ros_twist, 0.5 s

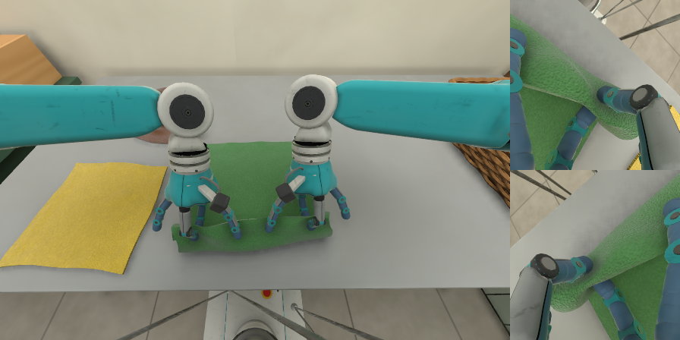R 271 -101 57, -52 -8 -85, 84 14 -52, 5, tips 0 -12 121, 76 0 122, 0 6 117, -75 0 122. L 254 107 56, -52 5 -86, -85 8 52, 3, tips 0 12 122, 76 0 122, 0 -5 117, -76 0 122. Base. Head 0 54. Camera 149 0 395, 58 0 -81, 0 -100 0

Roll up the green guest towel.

right_twist: {linear: {x: 0.039, y: 0.001, z: -0.032}, angular: {x: -0.06, y: 0.48, z: -0.14}}
right_gripper: {position: 0.000}
right_thumb: {thumb_x: 0.000, thumb_y: 0.000, thumb_z: 0.000}
right_index: {index_x: 0.000, index_y: 0.000, index_z: 0.000}
right_middle: {middle_x: 0.000, middle_y: 0.000, middle_z: 0.002}
right_ring: {ring_x: 0.000, ring_y: 0.000, ring_z: 0.000}
left_twist: {linear: {x: 0.047, y: 0.003, z: -0.031}, angular: {x: 0.03, y: 0.48, z: 0.14}}
left_gripper: {position: 0.000}
left_thumb: {thumb_x: 0.000, thumb_y: -0.002, thumb_z: -0.002}
left_index: {index_x: 0.000, index_y: 0.000, index_z: 0.000}
left_middle: {middle_x: 0.000, middle_y: 0.000, middle_z: 0.000}
left_ring: {ring_x: 0.000, ring_y: 0.000, ring_z: 0.000}
cmd_vel: {linear: {x: 0.000, y: 0.000}, angular: {z: 0.000}}
head: {pan: 0.00, tilt: 0.00}
